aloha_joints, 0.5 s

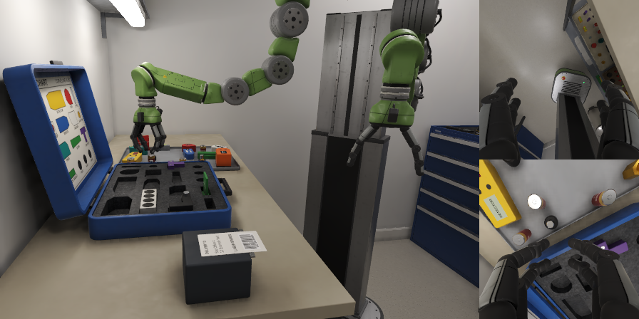R joints 45 11 41 53 132 133 -23, 428 -544 950, 0 1 -100, -34 94 1, 28, tips 18 -22 146, 18 22 146, -18 22 146, -18 -22 146. L joints 6 -48 83 82 70 -159 164, 370 229 1026, 0 0 -100, 19 -98 0, 126, tips 18 74 147, 18 -74 147, -18 -74 147, -18 74 147. Torso joints 815. Base. Camera 1179 376 1225, -79 -55 -26, -58 82 3
[0.112, -0.840, 1.452, 1.427, 1.216, -2.775, 2.867, 1.00, 0.018, 0.074, 0.147, 0.018, -0.074, 0.147, -0.018, -0.074, 0.147, -0.018, 0.074, 0.147, 0.788, 0.191, 0.709, 0.928, 2.299, 2.313, -0.407, 0.22, 0.018, -0.022, 0.146, 0.018, 0.022, 0.146, -0.018, 0.022, 0.146, -0.018, -0.022, 0.146, 0.815, 0.000, 0.000, 0.000]

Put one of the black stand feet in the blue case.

[0.112, -0.839, 1.452, 1.427, 1.215, -2.775, 2.867, 1.00, 0.018, 0.074, 0.147, 0.018, -0.074, 0.147, -0.018, -0.074, 0.147, -0.018, 0.074, 0.147, 0.839, 0.258, 0.594, 0.895, 2.377, 2.178, -0.339, 0.22, 0.018, -0.021, 0.146, 0.018, 0.021, 0.146, -0.018, 0.022, 0.146, -0.018, -0.022, 0.146, 0.815, 0.000, 0.000, 0.000]
